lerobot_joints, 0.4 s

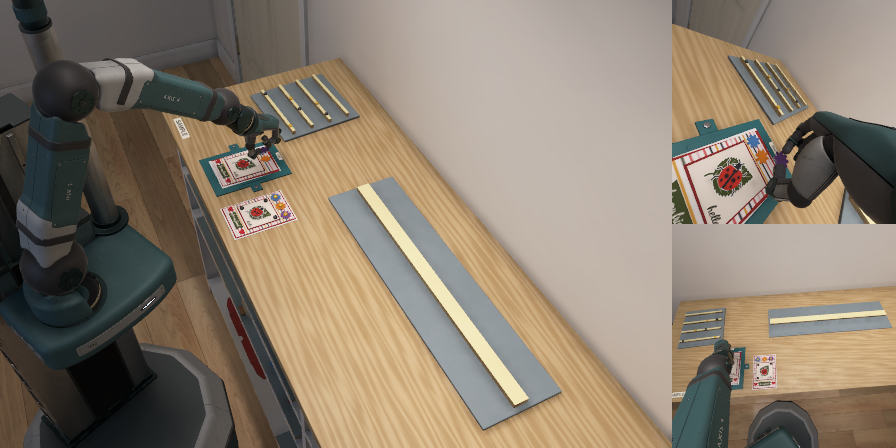R joints -89 17 113 13 0, 52 548 47, 0 2 -100, 1 100 2, 10, tips 18 29 106, 18 63 108, 7 43 69. Torso joints 470. Base. Camera 955 -240 1063, -45 52 -73, 75 66 0
{"j1.pos": -89.3, "j2.pos": 16.5, "j3.pos": 112.6, "j4.pos": 12.9, "j5.pos": -0.2, "grip.pos": 10, "thumb_x.pos": 17.6, "thumb_y.pos": 28.7, "thumb_z.pos": 106.1, "index_x.pos": 18.2, "index_y.pos": 63.2, "index_z.pos": 108.1, "middle_x.pos": 6.7, "middle_y.pos": 43.3, "middle_z.pos": 68.6, "t1.pos": 470.4, "forward.pos": 0.0, "left.pos": 0.0, "turn_left.pos": 0.0}

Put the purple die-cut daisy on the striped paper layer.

{"j1.pos": -87.8, "j2.pos": 20.0, "j3.pos": 114.2, "j4.pos": 8.0, "j5.pos": -0.3, "grip.pos": 8, "thumb_x.pos": 17.6, "thumb_y.pos": 29.5, "thumb_z.pos": 105.3, "index_x.pos": 17.8, "index_y.pos": 60.8, "index_z.pos": 107.0, "middle_x.pos": 6.7, "middle_y.pos": 43.3, "middle_z.pos": 69.0, "t1.pos": 470.4, "forward.pos": 0.0, "left.pos": 0.0, "turn_left.pos": 0.0}
